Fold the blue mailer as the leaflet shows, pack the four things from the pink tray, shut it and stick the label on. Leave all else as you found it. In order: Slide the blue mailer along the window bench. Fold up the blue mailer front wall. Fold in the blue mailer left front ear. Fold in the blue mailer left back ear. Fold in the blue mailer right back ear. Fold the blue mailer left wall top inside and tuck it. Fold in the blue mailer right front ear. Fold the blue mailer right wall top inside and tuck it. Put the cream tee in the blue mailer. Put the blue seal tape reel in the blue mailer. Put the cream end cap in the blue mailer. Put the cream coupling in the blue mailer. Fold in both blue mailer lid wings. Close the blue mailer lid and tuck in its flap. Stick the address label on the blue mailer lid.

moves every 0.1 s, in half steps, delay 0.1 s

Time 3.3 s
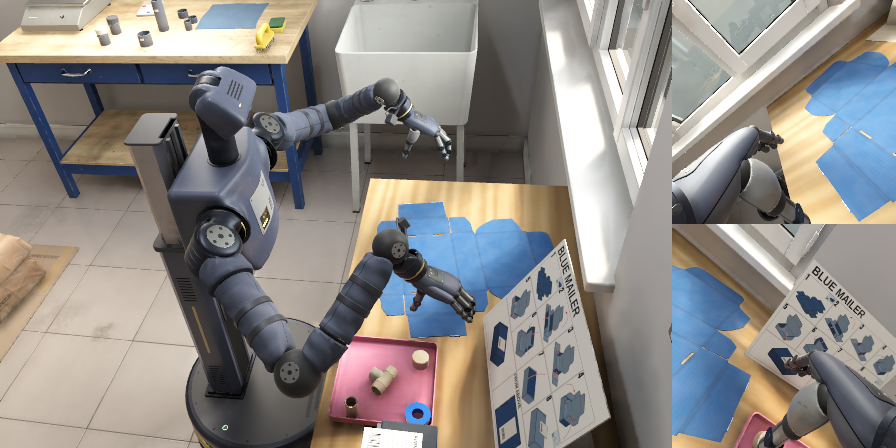C542 R535765472500600500599500487096t515488623i521606624m504606625r487607622l472604602e459757428 L540759608500600500401500513096t515512623i521394624m504394625r487393622l472396602e475755665

hold
R500496500 L500496500
R500484500e500484500 L500484500e500484500
R500468500e500466500 L500468500e500466500
R498454501e501456502 L498452501e502456499
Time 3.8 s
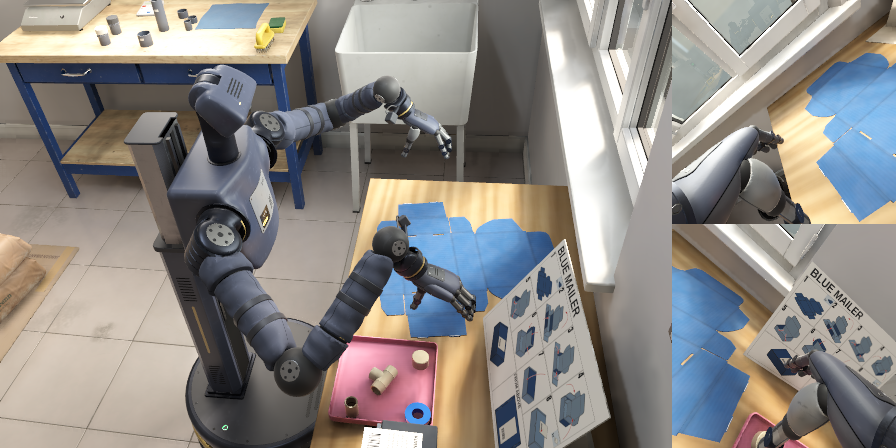C542 R535762472500600500599500487096t515488623i521606624m504606625r487607622l472604602e459753428 L541755608500600500401500513096t515512623i521394624m504394625r487393622l472396602e476752665

R498446501e504452502 L498446501e505454497
R500448500e503452501 L500448500e503454498
R502454499e500456500 L502454499e500454500
R500458500e500458500 L500458500e498456501
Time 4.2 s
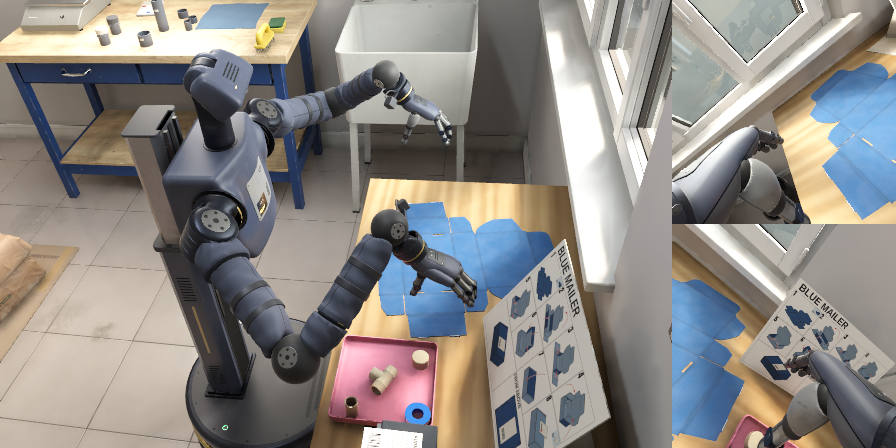C542 R535751472500600500599500487096t515488623i521606624m504606625r487607622l472604602e460743428 L540744608500600500401500513096t515512623i521394624m504394625r487393622l472396602e476742664

R500458500e500458500 L500458500e498458501
R500458500e499458498 L500458500e500458500
R500462500e497460499 L500462500e498460501
R499476498e494468499 L500476500e493466504
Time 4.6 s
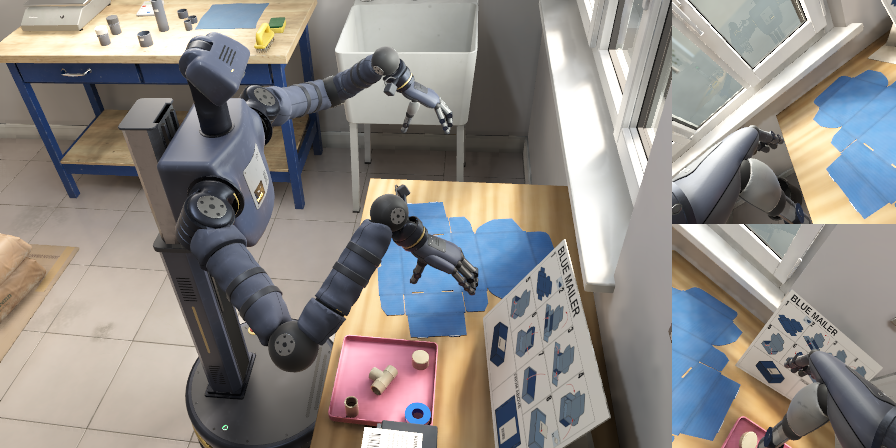C542 R535742472500600500599500487096t515488623i521606624m504606625r487607622l472604602e460734428 L540735608500600500401500513096t515512623i521394624m504394625r487393622l472396602e476732665

hold
hold
R501500502
L500498500
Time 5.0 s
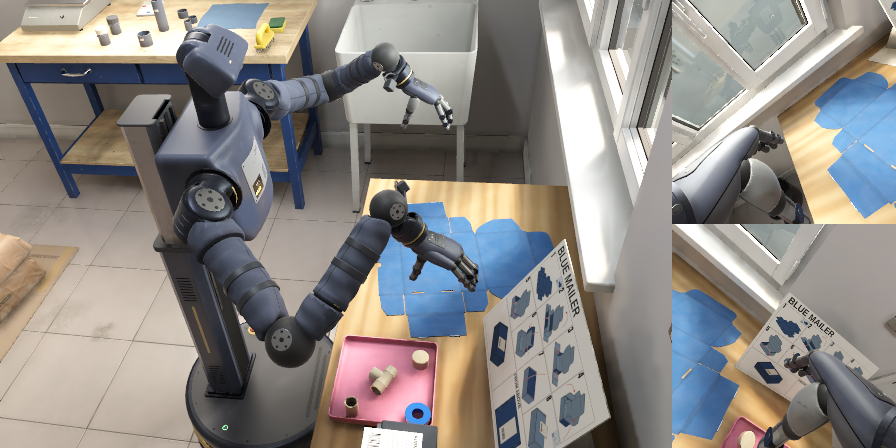C542 R535741472500600500599500487096t515488623i521606624m504606625r487607622l472604602e459732428 L541734608500600500401500513096t515512623i521394624m504394625r487393622l472396602e475730665

hold
B500500499
B500500492
B500500481
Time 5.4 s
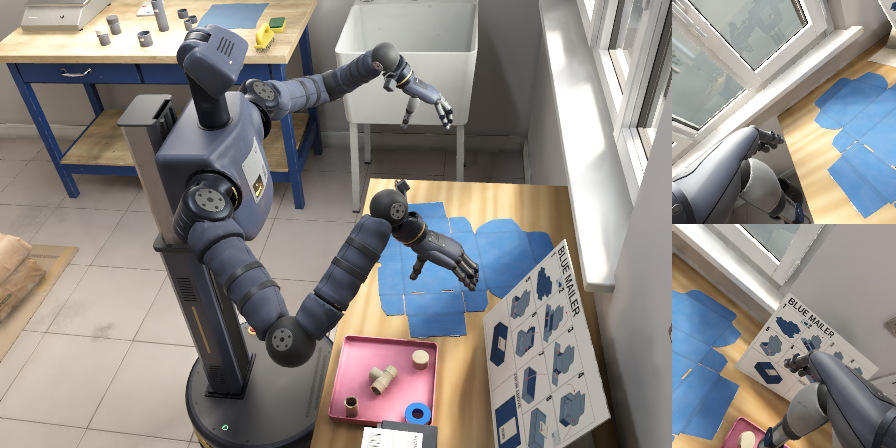C542 R535740471500600500599500486096t515488623i521606624m504606625r487607622l472604602e459732427 L541734608500600500401500514096t515512623i521394624m504394625r487393622l472396602e476730665

R498500497 L501500497 B500500469
B500500458
L499498496 B500500448
B500500439
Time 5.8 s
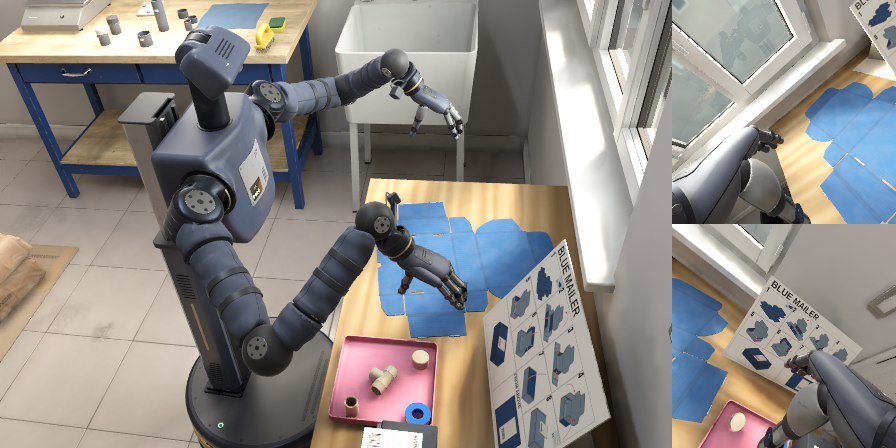C542 R524740456500600500597500474096t515488623i521606624m504606625r487607622l472604602e443732422 L547734590500600500403500526096t515512623i521394624m504394625r487393622l472396602e490730655

R499500498 B500500433
L499500498 B500500428
B500500425
R497498499 L499498498 B500500422
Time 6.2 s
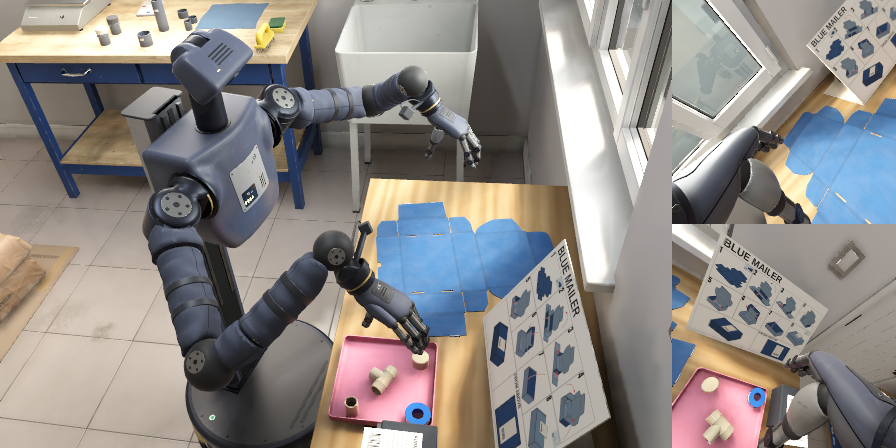C542 R501741432500600500589500454096t515488623i521606624m504606625r487607622l472604602e415732416 L553734558500600500411500546096t515512623i521394624m504394625r487393622l472396602e511730634

B500500422
B500500424
R500500500 B500500429
B500500434
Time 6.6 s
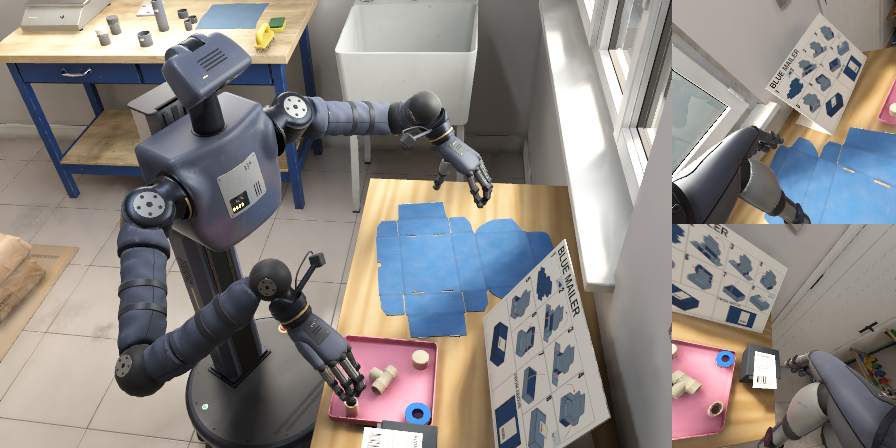C542 R472740412500600500576500435096t515488623i521606624m504606625r487607622l472604602e384732417 L551734524500600500424500565096t515512623i521394624m504394625r487393622l472396602e527730606

B500500441
B500500450
R501498502 B500500460
B500500471
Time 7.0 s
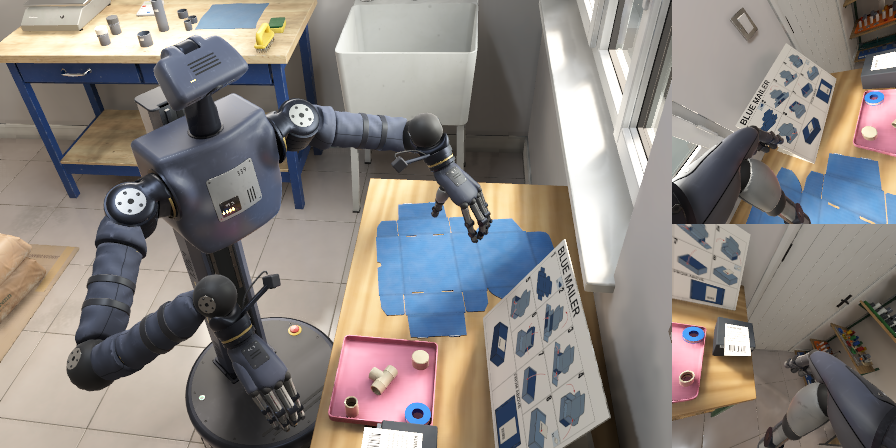C542 R449740403500600500565500424096t515488623i521606624m504606625r487607622l472604602e364732421 L545734501500600500435500576096t515512623i521394624m504394625r487393622l472396602e535730586

R504500502 L502500503 B500500482
R504500502 L503500505 B499500493
B493500500
L499500503 B481500501
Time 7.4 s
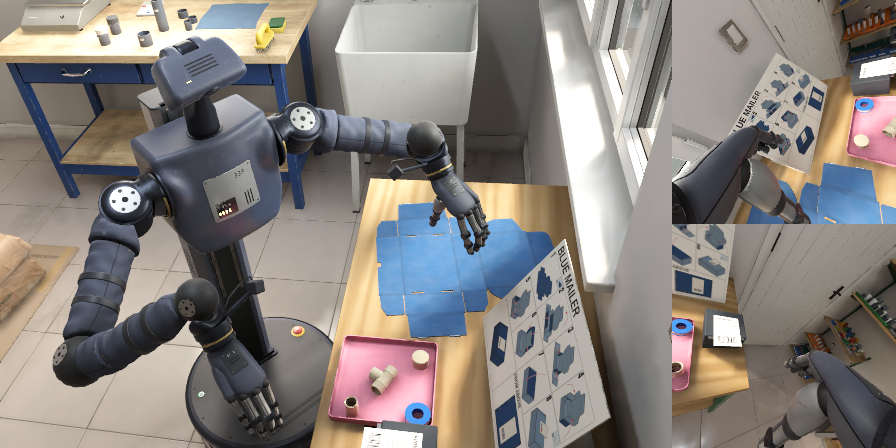C542 R445741402500600500562500422096t515488623i521606624m504606625r487607622l472604602e359732424 L543734497500600500438500578096t515512623i521394624m504394625r487393622l472396602e535730583

B468500501
B457500500
B448500500
B442500500
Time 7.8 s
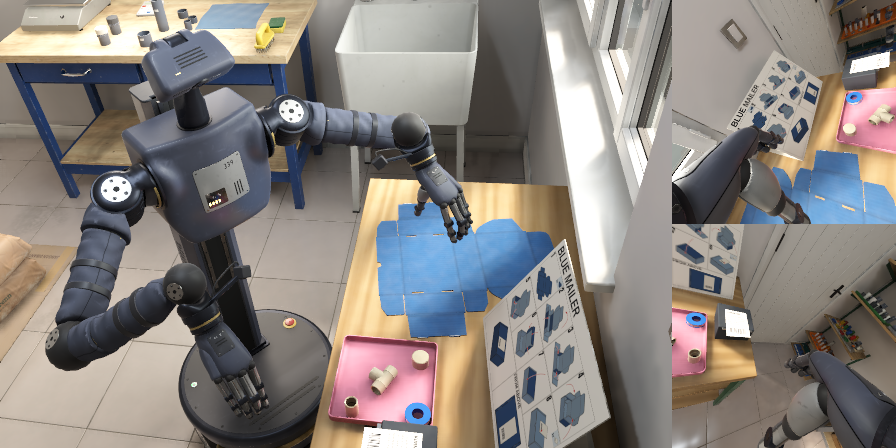C542 R434740416500600500562500422096t515488623i521606624m504606625r487607622l472604602e348732437 L532734511500600500438500578096t515512623i521394624m504394625r487393622l472396602e524730597

B438500500
B437500500
B438500500
B443500500
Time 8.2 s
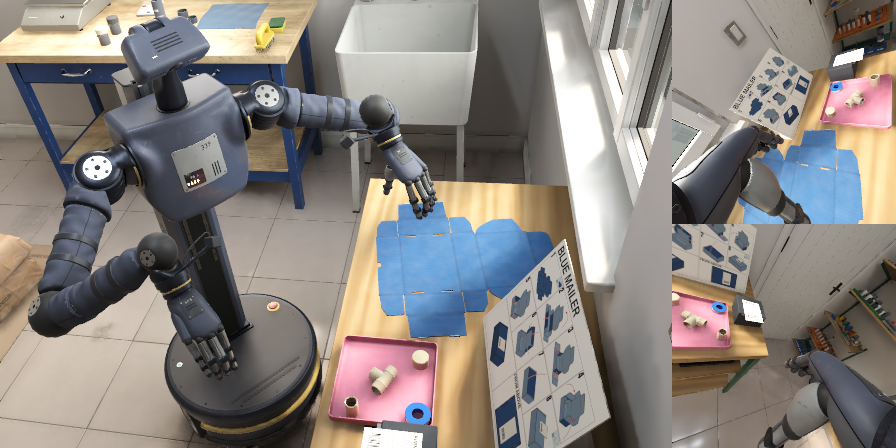C542 R417740438500600500562500422096t515488623i521606624m504606625r487607622l472604602e332732458 L515734533500600500438500578096t515512623i521394624m504394625r487393622l472396602e507730619

B450500500
B459500500
B469500500
B482500500
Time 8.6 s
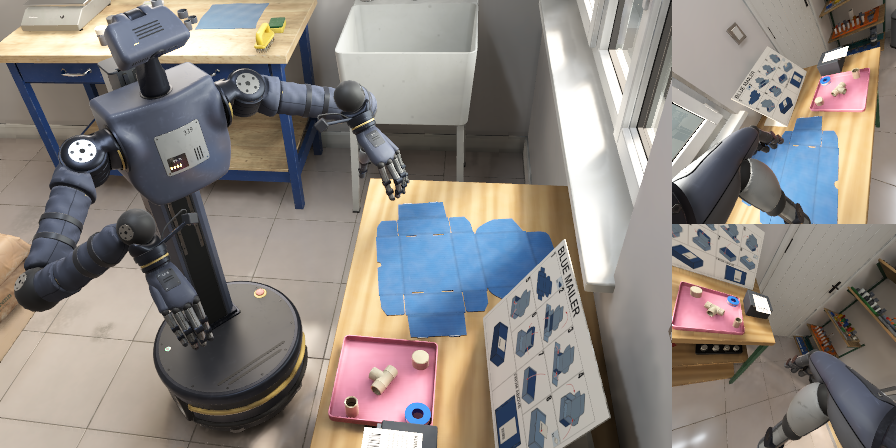C542 R405740453500600500562500422096t515488623i521606624m504606625r487607622l472604602e320732473 L503734548500600500438500578096t515512623i521394624m504394625r487393622l472396602e496730633

B493500501
B500500507
B501500518
B501500531
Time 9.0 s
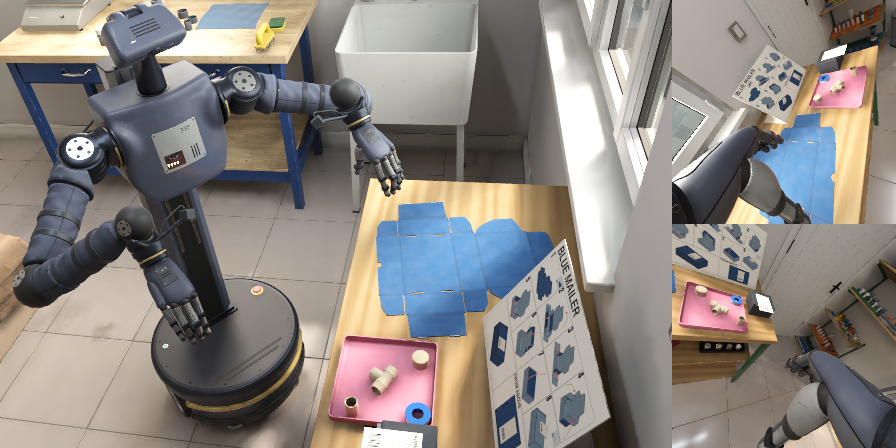C542 R408741454500600500564500423096t515488623i521606624m504606625r487607622l472604602e322732473 L504734551500600500436500577096t515512623i521394624m504394625r487393622l472396602e494730637

R502496506 L500498507 B500500542
R503496505 B500500552
B499500560
B500500567
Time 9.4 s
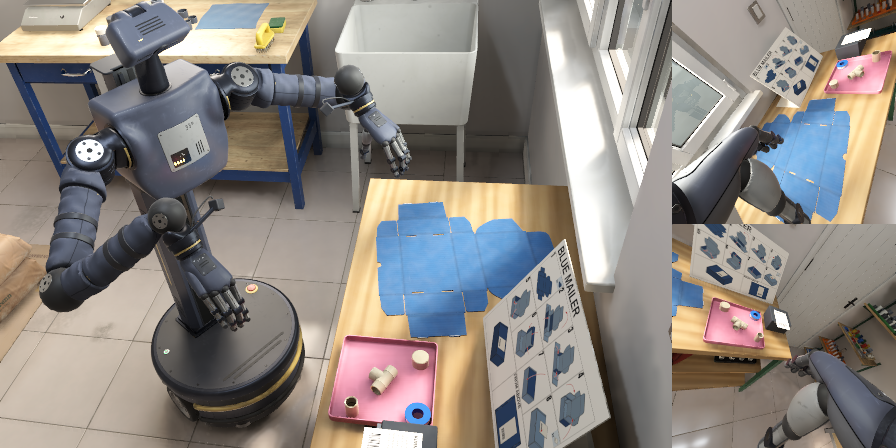C542 R429740463500600500575500434096t515488623i521606624m504606625r487607622l472604602e342732469 L509734574500600500425500566096t515512623i521394624m504394625r487393622l472396602e487730657

R501500502 L499500503 B500500572
B500500575
B500500577
B500500577
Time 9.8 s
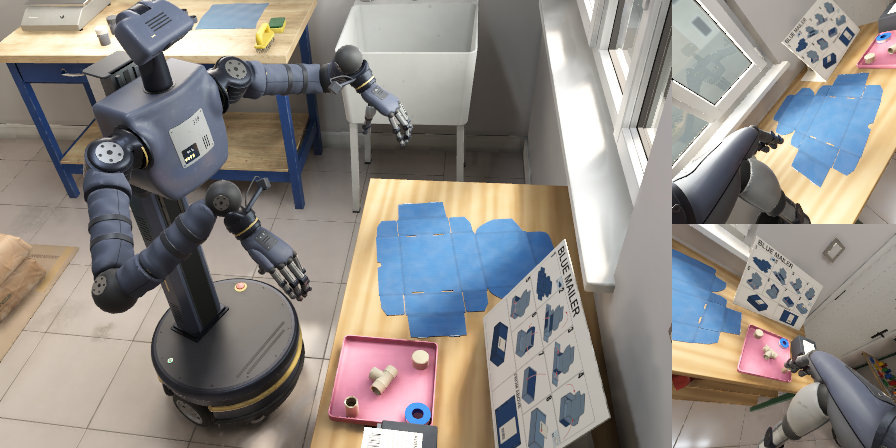C542 R459740482500600500588500452096t515488623i521606624m504606625r487607622l472604602e372732468 L511734608500600500412500548096t515512623i521394624m504394625r487393622l472396602e471730684

B500500576
B500500572
B500500566
B500500559
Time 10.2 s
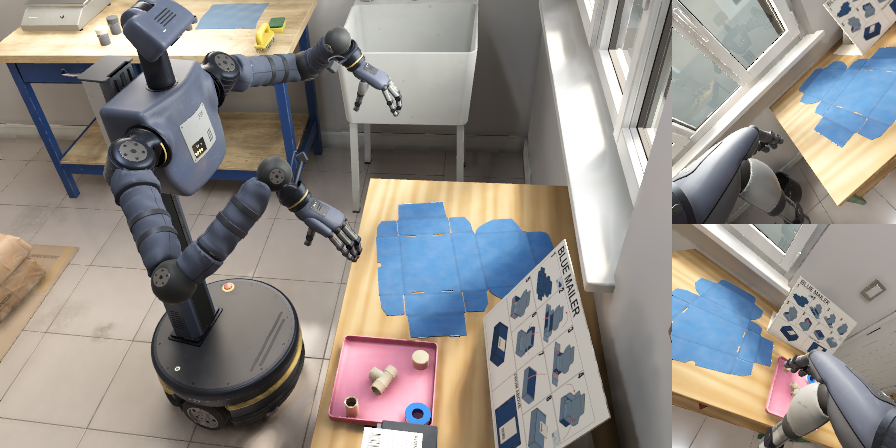C542 R482740506500600500596500473096t515488623i521606624m504606625r487607622l472604602e401732473 L506734641500600500404500527096t515512623i521394624m504394625r487393622l472396602e450730706

R499500498 B500500551
L501500497 B500500541
R498500497 B500500530
L501498497 B500500519
